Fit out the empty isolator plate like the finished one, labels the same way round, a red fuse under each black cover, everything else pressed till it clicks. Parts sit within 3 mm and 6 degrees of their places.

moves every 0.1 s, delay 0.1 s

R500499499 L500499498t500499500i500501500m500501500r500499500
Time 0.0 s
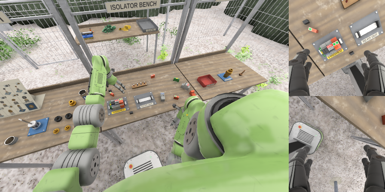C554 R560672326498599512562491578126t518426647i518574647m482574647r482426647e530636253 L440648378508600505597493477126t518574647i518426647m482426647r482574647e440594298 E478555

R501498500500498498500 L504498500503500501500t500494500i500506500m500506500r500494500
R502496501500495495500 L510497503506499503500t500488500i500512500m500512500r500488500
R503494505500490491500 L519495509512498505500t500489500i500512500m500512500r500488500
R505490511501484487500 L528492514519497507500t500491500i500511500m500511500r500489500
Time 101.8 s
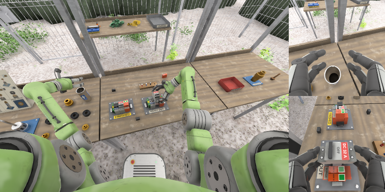C554 R520648362432571483476500597076t518454646i518547646m482546647r482454646e552601296 L380621378507557582600501490054t518535647i518465646m482465646r482535647e425612273 E500554

hold
hold
R502501498
R503503498
R504503498499500501500
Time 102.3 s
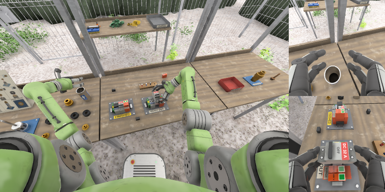C554 R520649362432571484477500597076t518454646i518547646m482546647r482454646e552602296 L380621378507557582600501490054t518535647i518465646m482465646r482535647e425612273 E500554

hold
R501500499
R501502499
R501504499
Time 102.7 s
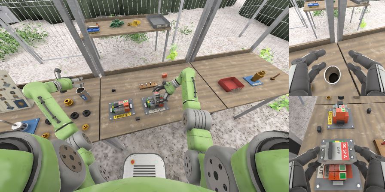C554 R520650362431570483477501597076t518454646i518547646m482546647r482454646e552602296 L380621378507557582600501490054t518535647i518465646m482465646r482535647e424612273 E500554

R501504499
R500505499
R500505499
R500505499
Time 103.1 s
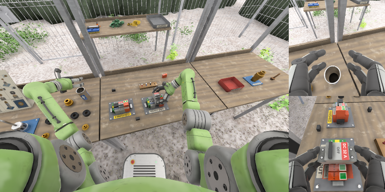C554 R521652362431570483477501597076t518454646i518547646m482546647r482454646e552603296 L380621378507557582600501490054t518535647i518465646m482465646r482535647e424612273 E500554

R501505498
R501505498
R501505499
R500504499
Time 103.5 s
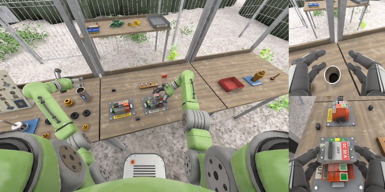C554 R521655362431570483477501597076t518454646i518547646m482546647r482454646e552604296 L380621378507557582600501490054t518535647i518465646m482465646r482535647e424612273 E500554

R500504499
R500505498
R501505499
R501505499
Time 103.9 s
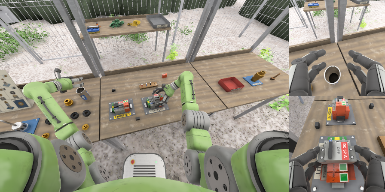C554 R520657362431570483477501597076t518454646i518547646m482546647r482454646e552605296 L380621378507557582600501490054t518535647i518465646m482465646r482535647e424612273 E500554

R500505499
R500505498
R500504499
R501505499
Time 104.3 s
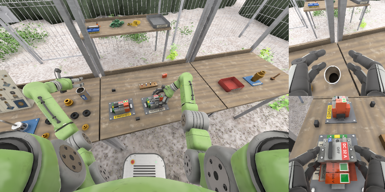C554 R521660362431570483477501597076t518454646i518547646m482546647r482454646e552607296 L380621378507557582600501490054t518535647i518465646m482465646r482535647e424612273 E500554

R501505499
R501505498
R500504499
R500505499
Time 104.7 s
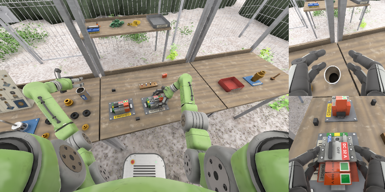C554 R521662362431570483477501597076t518454646i518547646m482546647r482454646e552608296 L380621378507557582600501490054t518535647i518465646m482465646r482535647e425612273 E500554

R500505499
R500505499
hold
R501501498
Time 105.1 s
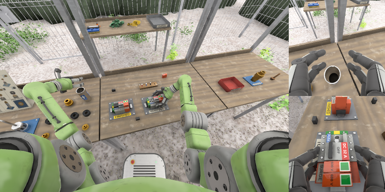C554 R520664362431570483477500597076t518454646i518547646m482547647r482454646e552609297 L380621378507557582600501490054t518535647i518465646m482465646r482535647e424612273 E500554

hold
hold
R500501498
R500503498
R500505497
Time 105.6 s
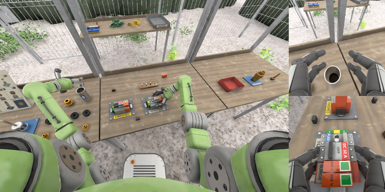C554 R521665362431570483477500597076t518454646i518547646m482547647r482454646e552609297 L380621378507557582600501490054t518535647i518465646m482465646r482535647e425612273 E500554

R500507497500500499500
R500510497
R500512496
R500514496
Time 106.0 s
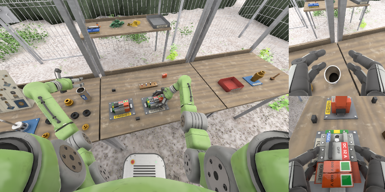C554 R521665363431571484477499597076t518455646i518547646m482546646r482454646e552610297 L380621378507557582600501490054t518535647i518465646m482465646r482535647e425612274 E500554

R500516496
R500518495
R500520495
R501500502500500500500
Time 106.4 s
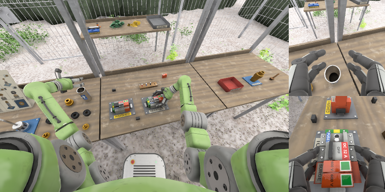C554 R521666364431571484477499597076t518455646i518547646m482547646r482454646e553610299 L380621379507557582600501490054t518535647i518465646m482465646r482535647e425612275 E500554

hold
hold
R501501500
L501499499
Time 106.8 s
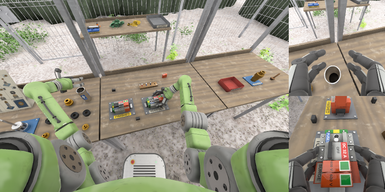C554 R521665363431570484477499597076t518454646i518546646m482546646r482453646e552609297 L380621378507557582600501490054t518535647i518465646m482465646r482535647e425612274 E500554

hold
R501499500
hold
hold
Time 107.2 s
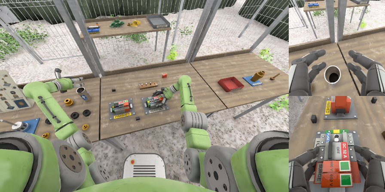C554 R521665363431570484477499597076t518454646i518546646m482546646r482454646e552609297 L380621378507557582600501490054t518535647i518465646m482465646r482535647e425612274 E500554

hold
R501500500t500534493i500450485m500450485r500550485 L510502501500502500500
Rt500508500i500487500m500487500r500513500 L521505505500504500500t500497500i500503500m500503500r500497500
R501501500t500499500i500501500m500501500r500499500 L534508509501506500500t500491500i500508500m500508500r500491500
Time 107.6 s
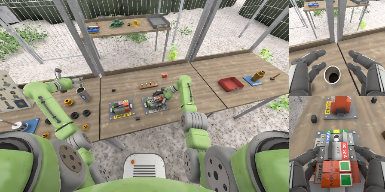C554 R521665362431571484477499597076t518454646i518546646m482546646r482454646e552609297 L381622378508557581599501489054t518535647i518465646m482465646r482535647e425612274 E500554

R501500501t500499500i500501500m500501500r500499500 L544510512501508500500t500488500i500512500m500512500r500488500
R501491500t500499500i500502500m500502500r500499500 L552513513501509500500t500488500i500512500m500512500r500488500
R502479500500501500500t500499500i500502500m500502500 L556514515501510499500t500494498i500508498m500508498r500491497
R509463501500504501500t500494500i500506500m500507500r500495500 L558515515501511499500t500479492i500529488m500529488r500470487
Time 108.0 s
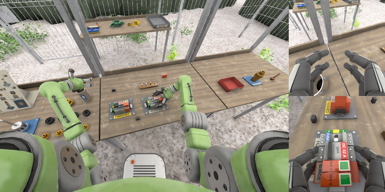C554 R521664362431571484477499597082t518450646i518549646m482548647r482450646e552609297 L398626383516557581598501479033t518524647i518475647m482475647r482524647e430615272 E500554

R518455501500509501500m500506500r500494500 L558514515501512499500t500499500i500502500m500502500r500499500
R532459502500517502500r500495501 L558514515501511499500t500489497i500516495m500516495r500485495
R545468503499523503500t500499501r500499501 L558514515501511499500t500509504i500488506m500488506r500514506
R552477505499526503500r500501500 L558514515501511500500
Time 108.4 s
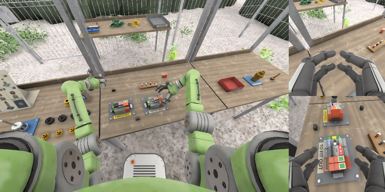C554 R528649364429570494490499600093t518445646i518554647m482554647r482444646e555603292 L423633389529556578593500464010t518514644i518489643m482488643r482511643e436618272 E500554

R553482506500527503500 L558514515501511500500r500512504
R552485506501528503500 L558515516501511499500
R551485506501528503500e511510482 L557514516501511499500m500498500e505501509
R550485505501527502500 L557515516501511499500i500499500
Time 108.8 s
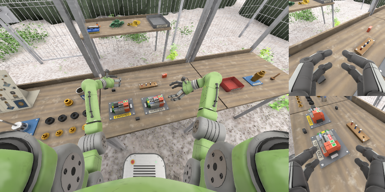C554 R549640367429567522529499596093t518445647i518554647m482554647r482445646e561602283 L447639396541555573587501450023t518520646i518481647m482480647r482520646e439619276 E500554

R550485505501527502500 L557514516500511499500
R550484505502528502500 L557513516500511499500
R550485505502528502500 L556514515501511499500
R550485506502528502500 L552513514501510499500
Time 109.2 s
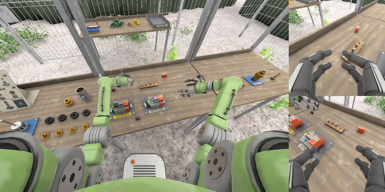C554 R571633370441564550564499577093t518445647i518554647m482554647r482445646e564604276 L472644402552555565578500437024t518520646i518480647m482480647r482520646e443618284 E500554

R549484506502527502500 L546513513501509499500
R549485506503527501500 L531514509501506499500
R548484506503528500500 L517516504
R545485506502527500500 L505510501500501500500
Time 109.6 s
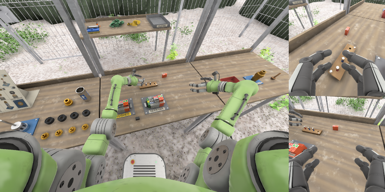C554 R592627373463560570588500547093t518445647i518554647m482554647r482445646e565604272 L491650407561553559570500428024t518520646i518480647m482480647r482520646e448617293 E500554

R540486505502524500500 L500503499
R532489504502519500500
R522492503502514500500
R511496502
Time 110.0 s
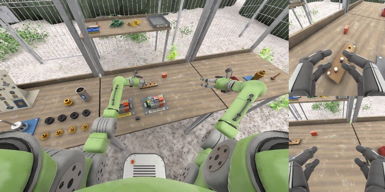C554 R612621376490558581599500512093t518445647i518554647m482554647r482445646e566604272 L493653408561553558569500428024t518520646i518480647m482480647r482520646e449617294 E500554

Re502515503
hold
hold
Re500507501
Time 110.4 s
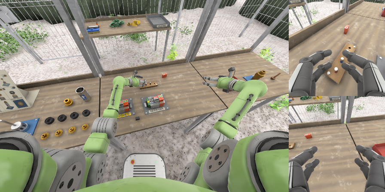C554 R614621376493557582600500509093t518445647i518554647m482554647r482445646e567606272 L493653408561553558569500428024t518520646i518480647m482480647r482520646e449617294 E500554

hold
R499499499
Re500504501
hold
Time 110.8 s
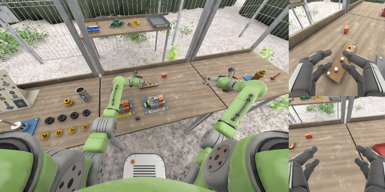C554 R614621376493557582600500509093t518445647i518554647m482554647r482445646e567607272 L493653408561553558569500428024t518520646i518480647m482480647r482520646e449617294 E500554

hold
R499499499500501500500
L499499498
hold
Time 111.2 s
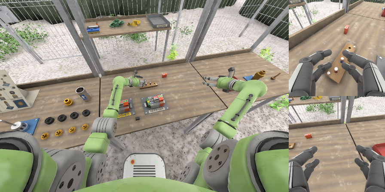C554 R614621376493557582600500508093t518445647i518554647m482554647r482445646e567607272 L493653408561553558569500428024t518520646i518480647m482480647r482520646e448617294 E500554

hold
L499499499
L498502499
L496508498
L496513498501500499500
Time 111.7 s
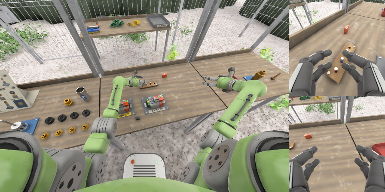C554 R614621377494557582600500508093t518445647i518554647m482554647r482445646e567607272 L492654407561553558569500428024t518520646i518480647m482480647r482520646e448618294 E500554

L497515498
L499512499
L499505499
hold
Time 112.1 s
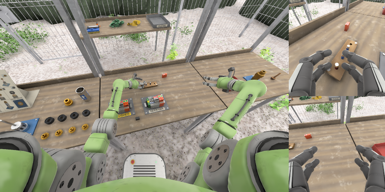C554 R614621376494557582600500508093t518445647i518554647m482554647r482445646e567607272 L492659407562552559569500427024t518520646i518480647m482480647r482520646e448619294 E500554

hold
Lt500495500i500505500m500505500r500496500
hold
Lt500495500i500505500m500505500r500496500
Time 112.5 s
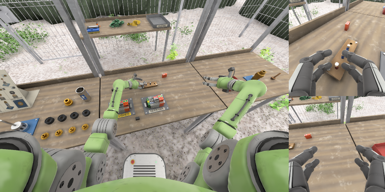C554 R614621377494557582600500508093t518445647i518554647m482554647r482445646e567607272 L492660407562552559569500428020t518518647i518482647m482481647r482519646e448619293 E500554

Lt500495500i500505500m500505500r500496500
Lt500495500i500505500m500505500r500496500
Lt500495500i500505500m500505500r500496500
Lt500495500i500506500m500505500r500496500
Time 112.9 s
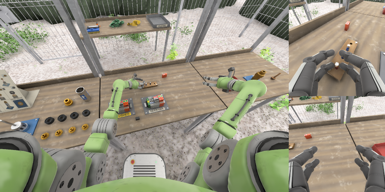C554 R614621376494557582600500508093t518445647i518554647m482554647r482445646e567607272 L492660407562552559569500428008t518511647i518487647m482487647r482514646e448619293 E500554

Lt500495500i500506500m500505500r500496500
Lt500495500i500506500m500502500r500498500
Lt500499499i500503498m500504498r500497498
L500494499t500497498i500507496m500509496r500492497
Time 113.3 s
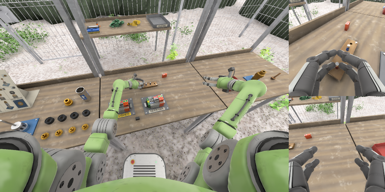C554 R614621377494557582600500508093t518445647i518554647m482554647r482445646e567607272 L492659407562552559569500428000t518506647i518493647m482490647r482513647e448619293 E500554

L499483499i500506497m500507497r500493497
L499474499t500498499i500503498m500505498r500495498
L499472499
L500478498
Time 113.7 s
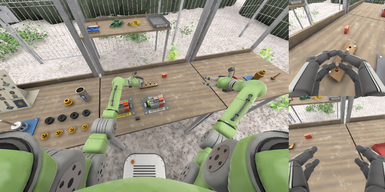C554 R614621376493557582600500508093t518445647i518554647m482554647r482445646e567607272 L492651407562552559569500428000t518507646i518494646m482490647r482512646e448617293 E500554

Li500503499
L499497499
L499499500
hold
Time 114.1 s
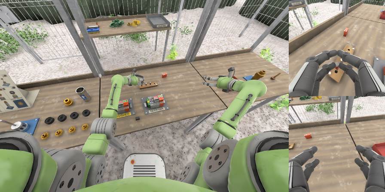C554 R614621377494557582600500508093t518445647i518554647m482554647r482445646e567607272 L492648407562552559569500428000t518507646i518493646m482490647r482512646e448616293 E500554

hold
L500490496500501500500
L502482491500503500500
L507481477500508500500
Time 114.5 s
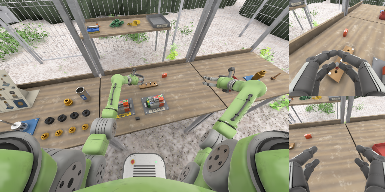C554 R614621376494557582600500508093t518445647i518554647m482554647r482445646e567607272 L492646406562552558568500427000t518507646i518493646m482490647r482512646e448616293 E500554

Re500499501 L513489462499512500500e500506484
L518494451499516500500
L520498445499519500500
L521499442500520500500
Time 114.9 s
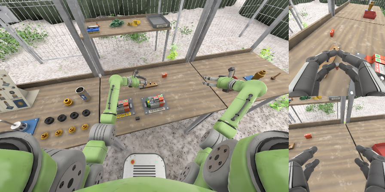C554 R614620376493557582600500508093t518445647i518554647m482554647r482445646e567607272 L498641390571553546554500416000t518507646i518493646m482490647r482512646e448617286 E500554

L521500443500520500500
L520500446499519500500
L518501452499517500500
L512507466499512499500
